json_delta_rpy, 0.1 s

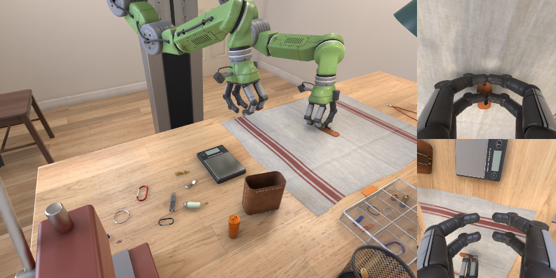R 511 -8 111, 20 6 -98, -97 -16 -21, 19, tips 18 -18 131, 18 17 131, -18 17 131, -18 -18 131. L 563 281 5, 16 3 -99, -17 99 0, 0, tips 18 8 130, 18 -5 130, -18 -9 131, -18 9 131. Camera 991 -382 454, -71 37 -59, 47 88 -1

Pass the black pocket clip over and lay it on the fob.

{"left": {"position": {"x": -1.2, "y": -0.6, "z": -0.5}, "rotation": {"roll": -0.6, "pitch": 1.7, "yaw": 0.0}}}
